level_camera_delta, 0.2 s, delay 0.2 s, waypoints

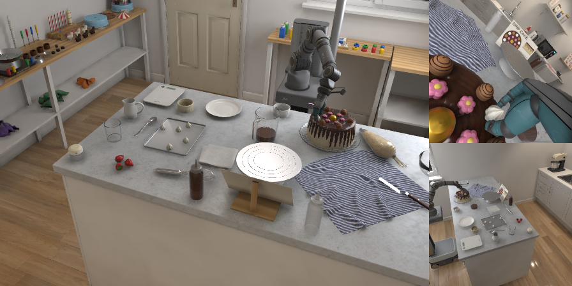R 506 1031 1718, 0 100 0, -64 0 -76, 15, tips 12 20 105, 12 56 106, 6 38 54. Base. Camera 1162, 1 57 82, 100 -1 0

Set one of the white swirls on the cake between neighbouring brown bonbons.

R500490500500500500504t500497500i500503500m500499500 B500500500
